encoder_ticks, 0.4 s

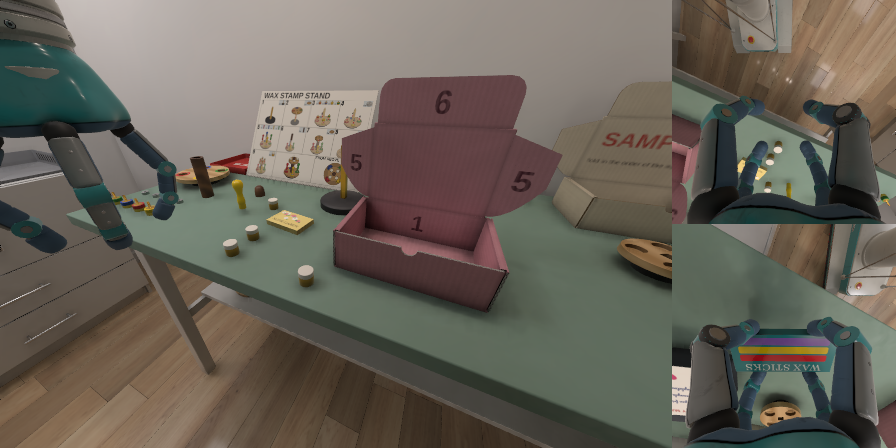R joints 31 129 -77 131 98 -38 -33, 180 -537 935, 0 1 -100, 72 69 0, 71, tips 0 -43 123, 41 0 123, 0 41 123, -40 0 123. L joints 73 58 -64 125 92 -91 36, 353 188 1006, -5 -3 -100, -70 71 1, 60, tips 0 36 123, 36 0 123, 0 -37 123, -37 0 123. Torso joints 487. Base. Head -3 30. Camera 166 -5 1105, 86 -5 -50, -5 -100 0
2398,3514,1173,3544,3162,1613,1675,71,0,-43,123,41,0,123,0,41,123,-40,0,123,2878,2712,1316,3467,3099,1018,2453,60,0,36,123,36,0,123,0,-37,123,-37,0,123,487,0,0,2048,2013,2390

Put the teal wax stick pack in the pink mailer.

2444,3476,1317,3541,3212,1462,1746,56,0,-35,121,27,0,120,0,27,120,-26,0,120,2878,2712,1316,3467,3099,1018,2452,59,0,36,123,37,0,123,0,-37,123,-36,0,124,487,0,0,2048,2013,2389
